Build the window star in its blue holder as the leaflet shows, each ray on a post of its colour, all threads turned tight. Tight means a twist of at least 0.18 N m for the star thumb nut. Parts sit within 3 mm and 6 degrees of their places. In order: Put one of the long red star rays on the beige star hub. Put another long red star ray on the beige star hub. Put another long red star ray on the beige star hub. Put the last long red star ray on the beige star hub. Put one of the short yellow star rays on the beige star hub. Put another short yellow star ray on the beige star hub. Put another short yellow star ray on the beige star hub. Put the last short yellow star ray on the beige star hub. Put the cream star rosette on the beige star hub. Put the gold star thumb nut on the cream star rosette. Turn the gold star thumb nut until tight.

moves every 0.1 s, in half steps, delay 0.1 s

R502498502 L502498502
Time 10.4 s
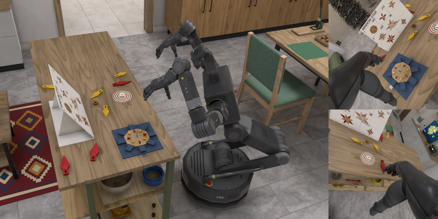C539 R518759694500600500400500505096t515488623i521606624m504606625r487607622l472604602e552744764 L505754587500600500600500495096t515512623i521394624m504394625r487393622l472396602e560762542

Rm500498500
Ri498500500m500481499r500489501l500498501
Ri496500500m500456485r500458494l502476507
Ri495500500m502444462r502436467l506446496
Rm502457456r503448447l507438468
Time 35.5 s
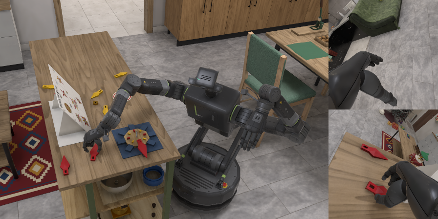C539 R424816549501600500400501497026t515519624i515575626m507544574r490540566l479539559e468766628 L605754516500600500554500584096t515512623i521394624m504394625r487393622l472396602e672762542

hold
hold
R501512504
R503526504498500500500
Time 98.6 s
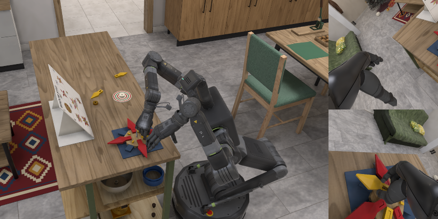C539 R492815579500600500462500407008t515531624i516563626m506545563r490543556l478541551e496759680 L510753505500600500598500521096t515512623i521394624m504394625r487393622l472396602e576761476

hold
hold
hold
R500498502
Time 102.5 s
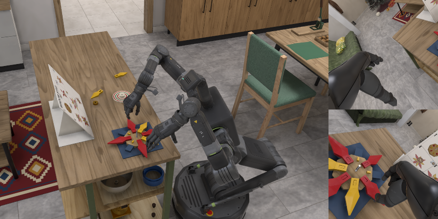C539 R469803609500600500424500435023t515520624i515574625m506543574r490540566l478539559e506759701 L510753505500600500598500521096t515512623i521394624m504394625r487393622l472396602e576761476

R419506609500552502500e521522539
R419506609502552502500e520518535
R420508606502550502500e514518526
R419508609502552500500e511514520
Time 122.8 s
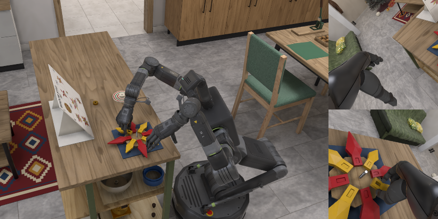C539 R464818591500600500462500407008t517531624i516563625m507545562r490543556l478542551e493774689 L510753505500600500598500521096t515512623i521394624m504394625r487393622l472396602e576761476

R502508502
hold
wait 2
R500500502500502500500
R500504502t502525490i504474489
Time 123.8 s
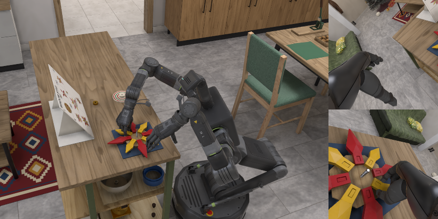C539 R464820591500600500461500408010t516530624i516564626m507545562r490543556l478542551e492775689 L510753505500600500598500521096t515512623i521394624m504394625r487393622l472396602e576761476

Ri500502500
Rt500494500i500506500m500499502r500499501l500499501
Ri499507500m500499506r500499502l500500503
Rt500496500i499507500r500498506l500499504
R500496502i499506500m499500506r500499504l501498506
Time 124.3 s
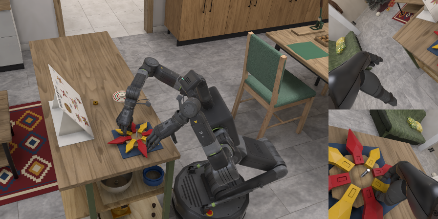C539 R464821591500600500461500408017t516524624i516569625m507544565r490542557l478542552e492775689 L510753505500600500598500521096t515512623i521394624m504394625r487393622l472396602e576761476

R500482502m499500506r501497504
R502462502r500499505l501499502e503482493
R502436502i500497500m500499503l500500502e507470493
R502422502m500500502e507468491
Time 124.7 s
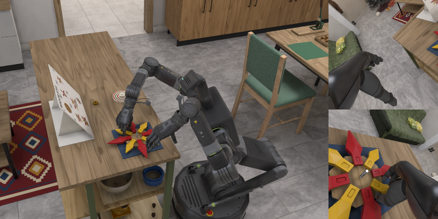C539 R464818591500600500461500408022t515523624i515575625m506544572r490539562l478540557e493774689 L510753505500600500598500521096t515512623i521394624m504394625r487393622l472396602e576762476

R502424502i500496500e506472489
R502440502r500500501l501500501e504478489
R500464502
hold
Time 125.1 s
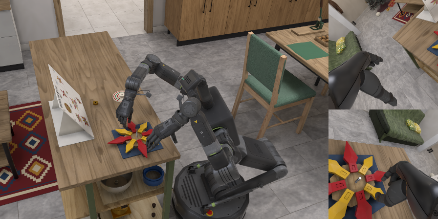C539 R465804591500600500461500408020t515523624i515571625m506544574r490540565l478540559e494768688 L511753505500600500598500521096t515512623i521394624m504394625r487393622l472396602e576761476

Rl500499500
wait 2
Ri500501500
Rt499493501i501509501m500501507
Rt499481502i503521502m499511532
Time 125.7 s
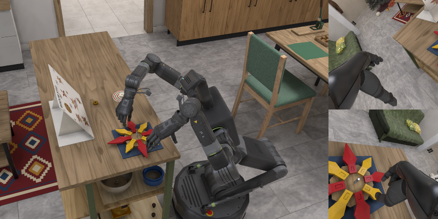C539 R464802591500600500461500408020t515523624i515571625m506544574r490540566l478539559e494767688 L510753505500600500598500521096t515512623i521394624m504394625r487393622l472396602e576761476

Rt500471500i504528500m498540548
Rt501473498i504523498m499553542
Rt500482497i506515497m501550521
Rt500491498m502530503
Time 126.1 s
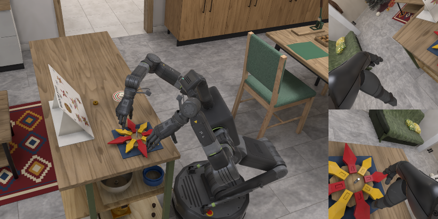C539 R464802591500600500461500408076t515496625i519599626m504576622r490540566l478539559e494767688 L510753505500600500598500521096t515512623i521394624m504394625r487393622l472396602e576761476

hold
hold
R497500521500510500500t500506501i500494501m500494500
R493502546500520500500t500511501i500488501m500488500
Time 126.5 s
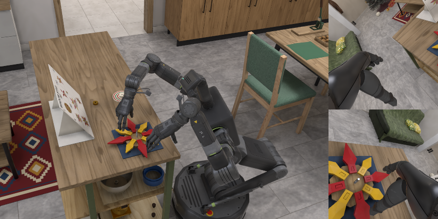C539 R464802591500600500461500408096t515488623i523605624m506606625r490540566l478539559e494767688 L510753505500600500598500521096t515512623i521394624m504394625r487393622l472396602e576761476

R488502575500534500500t500516501i500488500m500487500
R484504598500544500500t500513500m500488500e538502571
R478508615500552500500t500512500i500493499m500488500e547502577
R478508625500556500500t500513500i500489500m500488500e551510579
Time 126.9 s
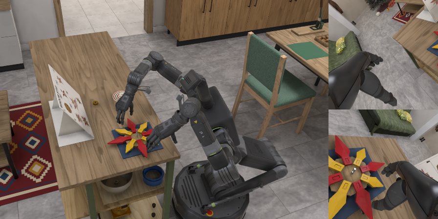C539 R462803603500600500443500418074t515503624i523592625m506592625r490540566l478539559e499767698 L510753505500600500598500521096t515512623i521394624m504394625r487393622l472396602e576761476

R476508628500558500500t500507500i500487500m500490500e553516576
R477508630502560500500t500505500i500495500m500495500e552520568
R476508628502560500500t500499500m501500500e548522559
R476510628502560500500t500508499i500497500m500497499r500500499e545526551
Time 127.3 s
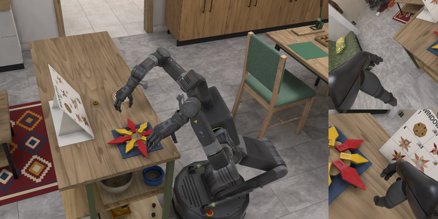C539 R458805628500600499416500446051t515514624i523580625m506579625r490540566l478539559e511770713 L510753505500600500598500521096t515512623i521394624m504394625r487393622l472396602e576761476

R476508628502560500500t500501500i500498500m500499500r500501500e544526547
R477510630502558500500t500506500i500497500m500497500e541526540
R477508630502560500500t500498501m500500501r500500501
R476508626502558500500t500499500
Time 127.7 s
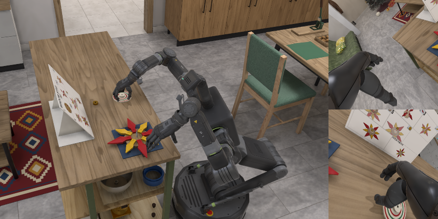C539 R453808653500600499401500484046t515517624i523578625m506578625r490540566l478539559e520776723 L510753505500600500598500521096t515512623i521394624m504394625r487393622l472396602e576761476

R479514617502556500500
R482520602502548500500
R487528571502532500500
R492530540502518500500
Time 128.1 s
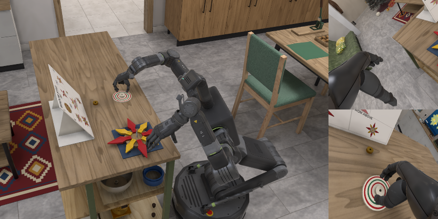C539 R449811677500600499402500522047t515516624i523578625m506578626r490540566l478539559e526782728 L510753505500600500598500521096t515512623i521394624m504394625r487393622l472396602e576761476

R498522514
hold
hold
hold
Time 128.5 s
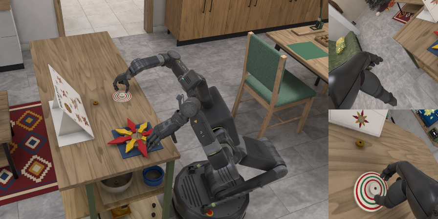C539 R448815682501600500404501529047t515516624i523578625m506578626r490540566l478539559e528784730 L510753505500600500598500521096t515512623i521394624m504394625r487393622l472396602e576761476

hold
hold
R502496498
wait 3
R502510500
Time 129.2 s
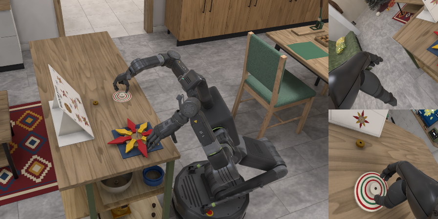C539 R448815682500600500404500529047t515516624i523578625m506578626r490540566l478539559e527784729 L510753505500600500598500521096t515512623i521394624m504394625r487393622l472396602e576761476

R502524500
R502536500
R502534500t500503500i500497500m500497500
R502528502t500505500i500495500m500494500
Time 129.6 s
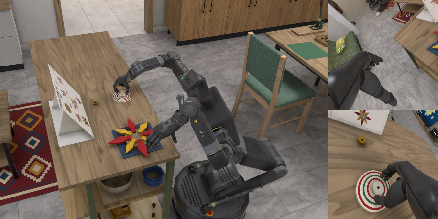C539 R448820681501600500404500529047t515516624i523578625m506578626r490540566l478539559e528785730 L510753505500600500598500521096t515512623i521394624m504394625r487393622l472396602e576761476

R502516502
R502508500t500504500i500495500m500494500e502498500
Rt500504500i500495500m500494500e502492500
Ri500495500m500494500
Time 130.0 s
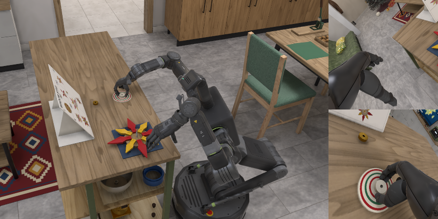C539 R448824682500600500404500529035t515521624i523572625m506571626r490540566l478539559e528786730 L510753505500600500598500521096t515512623i521394624m504394625r487393622l472396602e576761476

Rt500504500i500495500m500494500
Rt500499500i500495500m500499499
Rt500501500i500499500m500498499
Rt501514497i500495498m500493497r500500498l501501499
R502486500t502528492i499489496m499487495r500500497l501501498
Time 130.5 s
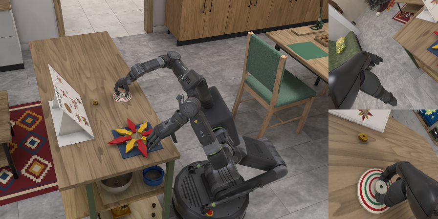C539 R448824682500600500404500529032t515521625i523567626m506567625r490540566l478539559e528785730 L510753505500600500598500521096t515512623i521394624m504394625r487393622l472396602e576761476

R502466500t503537487i498484495m499483493l501501497
R506442487500496502500t503535487r500500497
R514426463500490502500t503531489r500500497l501500498
R525430429500480500500t502524493i498489497m500486495r500500497l500500498
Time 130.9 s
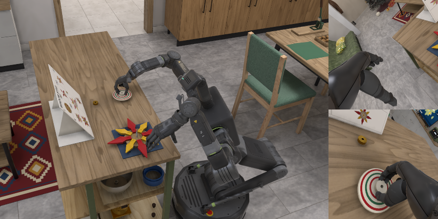C539 R449819681500600500404500528027t515525624i524566625m506567625r490540563l479540557e528784730 L510753505500600500598500521096t515512623i521394624m504394625r487393622l472396602e576761476

R534448399500468500500r500500497l500500498
R541470378500462500500r500500497l500500498e466458467
R542480372500460500500t502526491i499488496m499485494l500501498e463454461
R544484371500460500500t503529490i498486496m499484494r500501497l500501498e460454456
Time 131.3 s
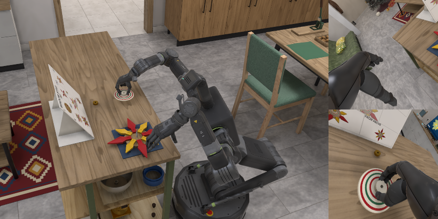C539 R454808663500600500400500510028t515524624i523566625m507567625r490540560l479540554e522777725 L510753505500600500598500521096t515512623i521394624m504394625r487393622l472396602e576761476

R546486371498458500500t503533488i498484495m499482493l500501498
R544488373498460498500t504534487m499481492
R544486371500460498500r500501499l500501499
R542486372500460500500e454460429
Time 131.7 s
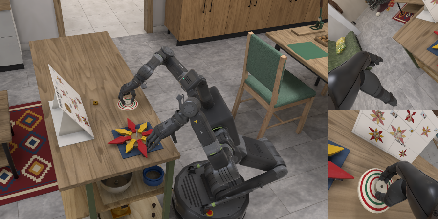C539 R462806637500600500402500482027t515524624i524566625m506567626r490541557l478541552e514769716 L510753505500600500598500521096t515512623i521394624m504394625r487393622l472396602e576761476

R543486369498458500500t503531489i498485495m500483493r500501499l500501499e457460424
R544486371498460500500t503532488i498484495r500501499e458464420
R544484371498460500500t503534487m499482492e457472414
R542488375498460500500r499502499e461478411
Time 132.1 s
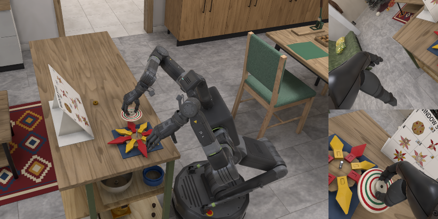C539 R470803611500600501410500456027t516524624i524566625m507567626r490542556l478542551e505761701 L510753505500600500598500521096t515512623i521394624m504394625r487393622l472396602e576761476

R540492384498462500500e465486412
R531502408498470500500e474492427
R521516442498482500500
R512520472498490500500
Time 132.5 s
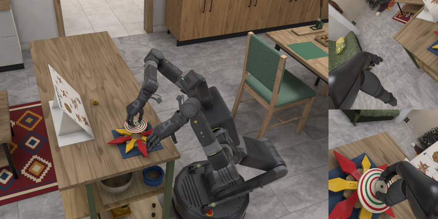C539 R477803588500600501424500435027t516525624i524566625m505567625r490543555l478542550e498757684 L510754505500600500598500521096t515512623i521394624m504394625r487393622l472396602e576761476

Rt502531489i498485495m500483493
Rt501524493i498488497m501487495
hold
hold
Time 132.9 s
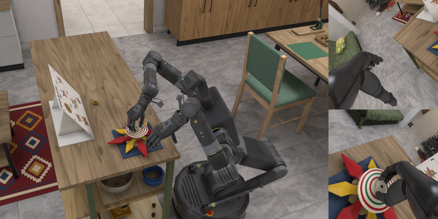C539 R478805584500600500427500432027t515524624i524566625m506567626r490543555l478542550e496758681 L510753505500600500598500521096t515512623i521394624m504394625r487393622l472396602e576761476

R500498502t502525492i498489496
hold
R501498504
R501498504
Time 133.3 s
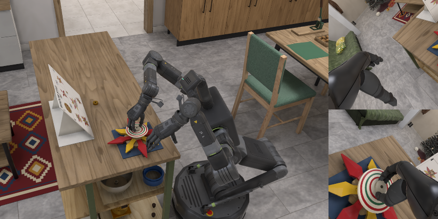C539 R478805584500600500427500432027t515524624i523566625m507567626r490543555l478542550e496758681 L510753505500600500598500521096t515512623i521394624m504394625r487393622l472396602e576761476

R501498504
hold
hold
R500504502
R500508502
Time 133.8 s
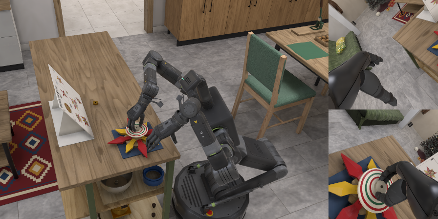C539 R478806585500600500427500432027t515524624i523566625m507567626r490543555l478542550e496758681 L510753505500600500598500521096t515512623i521394624m504394625r487393622l472396602e576761476

R500512502
R500510502
R503512504
R503512504
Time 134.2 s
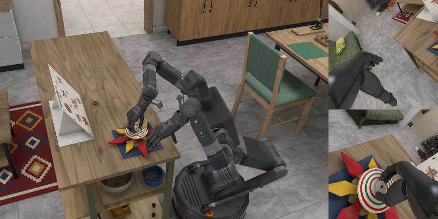C539 R478808584500600500427500432027t515524624i523566625m507567626r490543555l478542550e496759681 L510753505500600500598500521096t515512623i521394624m504394625r487393622l472396602e576761476

hold
R500502502
hold
hold
R502506502
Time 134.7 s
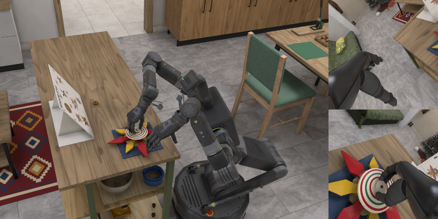C539 R478810585500600500427500432027t515524624i523566625m507567626r490543555l478542550e495760681 L510753505500600500598500521096t515512623i521394624m504394625r487393622l472396602e576761476

R502516502
R502524502
R500524502
R500518502
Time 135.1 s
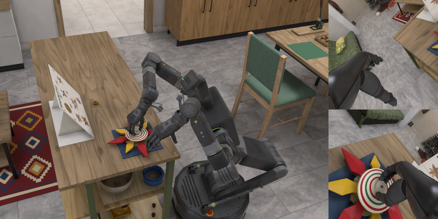C539 R478814585500600500427500432027t515524624i523566625m507567626r490543555l478542550e495762681 L510753505500600500598500521096t515512623i521394624m504394625r487393622l472396602e576761476

R500512502t502519495i499492498m499490497
Rt501507499i500497500m500497499
R503502504t500499500i500501500m500501500
Ri500501500m500501500
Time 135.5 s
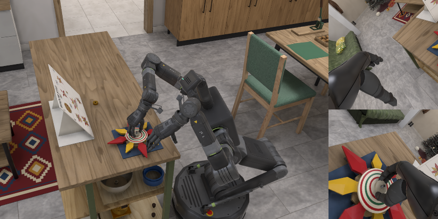C539 R478816584500600500427500432029t515523625i524567625m507567626r490543555l478542550e494763681 L510753505500600500598500521096t515512623i521394624m504394625r487393622l472396602e576761476

Rt500498500i500502500m500502500
R500500502t500498500i500502500m500502500
Rt500495500i500506500m500507500r500499501l500499501
Rt500491500i500509500m500512500r501497503l501497503
Rt499490500m500512499r500499505l500499504
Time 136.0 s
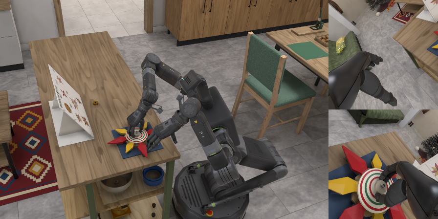C539 R478816585500600500427500432037t515520624i524572625m507572625r490543556l478542551e494763681 L510753505500600500598500521096t515512623i521394624m504394625r487393622l472396602e576761476

R502494502m500510499r500497505l501499506
R502474502r500499507l501499505e506488497
R494458511500504500500t500499500i500501500m500499500l500500503e511482506
R466462540500512500500t500503500m500496501l500500502e515490532
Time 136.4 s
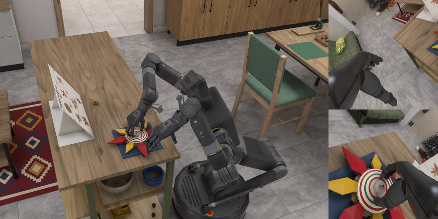C539 R478814585500600500427500432054t515511624i524578625m507583625r490540563l479539557e494763681 L510754505500600500598500521096t515512623i521394624m504394625r487393622l472396602e576761476

R439480571500520500500m500495501r500500502l500500502e515510552
R416492593500526500500t500503500r500500501l501500501e517520564
R409498600500528500500t500502500l501499501e518522562
R407496600500528500500
